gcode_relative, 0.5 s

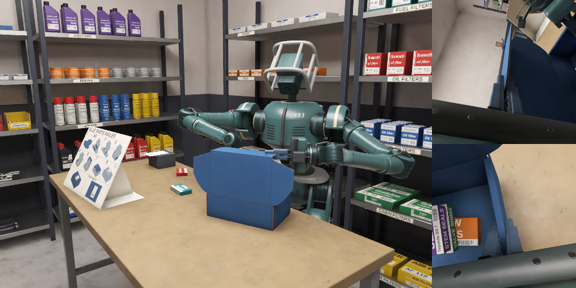R 501 -121 854, 42 -2 -91, -3 -100 0, 9. L 543 81 1039, 39 -92 1, 4 0 -100, 3. Base. Camera 1593 477 1303, -85 -48 -20, -49 87 -1

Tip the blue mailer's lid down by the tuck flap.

T1 G91 G1 X0.3 Y0.0 Z0.0 A0.2 B-0.1 C-0.1 S40.0
T2 G91 G1 X1.1 Y47.6 Z43.4 A1.7 B37.3 C1.5 S40.3
